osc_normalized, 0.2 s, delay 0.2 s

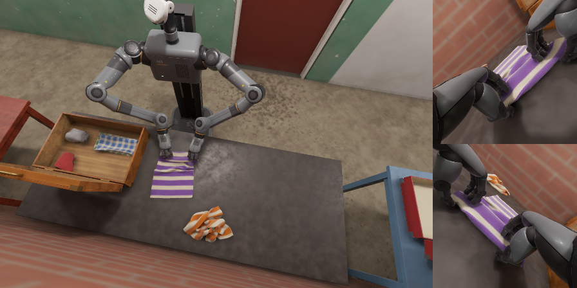R 494 -15 783, 24 7 -97, 94 23 25, 34, tips 16 22 123, 26 72 124, 6 71 124, -15 73 121. L 499 133 783, 25 -6 -97, -94 21 -26, 35, tips 17 -21 123, 26 -72 124, 6 -72 125, -15 -72 121. Base. Camera 930 286 1999, -39 -1 -92, -9 100 3

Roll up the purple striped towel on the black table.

[0.013, 0.008, 0.001, 0.016, -0.063, 0.008, 0.52, 0.000, 0.000, 0.000, -0.001, -0.013, 0.000, 0.000, -0.023, -0.001, 0.001, -0.013, 0.000, 0.018, -0.004, 0.000, -0.023, -0.061, -0.004, 0.51, 0.001, -0.008, 0.000, -0.001, 0.014, 0.000, 0.000, 0.017, 0.000, 0.001, 0.016, 0.000, 0.000, 0.000, 0.000]
